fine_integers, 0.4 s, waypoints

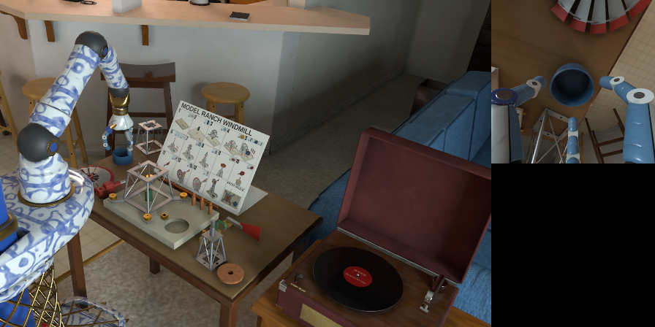R 549 85 72, 0 0 -100, 40 91 0, 91, tips 0 -54 147, 47 27 147, -46 27 147. Base. Camera -813 -949 1009, 81 30 -51, 39 -92 8
54875,8502,7186,-6490,-30718,-44,9131,0,-5365,14669,4650,2697,14661,-4631,2691,14674,0,0,0

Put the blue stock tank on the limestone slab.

54503,8305,4520,-6487,-30708,-40,9177,0,-5371,14662,4678,2721,14661,-4655,2716,14674,-2,12,0
